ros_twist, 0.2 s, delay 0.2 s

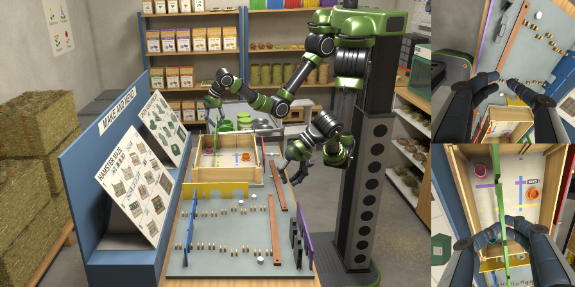R 621 -23 1093, -10 2 -99, -99 4 10, 0, tips 0 -9 144, 12 7 146, -12 7 146. L 371 528 1084, 22 -6 -97, 95 21 21, 12, tips 0 15 145, 12 -14 146, -12 -14 147. Base. Camera 609 1602 1710, 1 -91 -40, -100 1 -4

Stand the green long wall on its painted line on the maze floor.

right_twist: {linear: {x: 0.003, y: 0.000, z: -0.012}, angular: {x: 0.00, y: 0.00, z: 0.00}}
right_gripper: {position: 0.000}
right_thumb: {thumb_x: 0.000, thumb_y: 0.000, thumb_z: 0.000}
right_index: {index_x: 0.000, index_y: 0.000, index_z: 0.000}
right_middle: {middle_x: 0.000, middle_y: 0.000, middle_z: 0.000}
left_twist: {linear: {x: 0.000, y: 0.000, z: 0.000}, angular: {x: 0.00, y: 0.00, z: 0.00}}
left_gripper: {position: 0.013}
left_thumb: {thumb_x: 0.000, thumb_y: 0.000, thumb_z: 0.000}
left_index: {index_x: 0.000, index_y: 0.000, index_z: 0.000}
left_middle: {middle_x: 0.000, middle_y: 0.000, middle_z: 0.000}
cmd_vel: {linear: {x: 0.000, y: 0.000}, angular: {z: 0.00}}
